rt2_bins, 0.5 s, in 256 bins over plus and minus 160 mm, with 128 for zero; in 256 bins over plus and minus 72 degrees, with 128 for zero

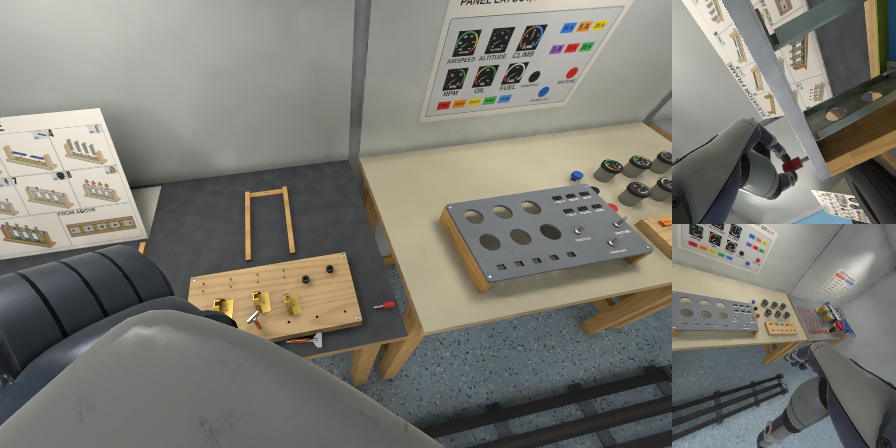R 392 -470 556, 0 0 -100, 100 0 0, 96, tips 15 -12 123, 21 106 124, 4 106 125, -13 107 122, -28 104 102. L -232 856 204, -48 85 -23, -87 -49 -2, 4, tips 15 -32 125, 16 -58 125, 6 -45 63, -10 -43 56, -22 -42 51. Base. Camera 112 42 699, 51 34 -79, 56 -83 0

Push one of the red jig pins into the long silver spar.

0 128 128 128 128 128 128 0 128 128 128 128 128 128 128 128 128 128 128 128 128 128 128 128 129 124 128 129 128 255 128 129 128 128 126 129 128 128 130 128 129 129 128 128 129 128 128 128
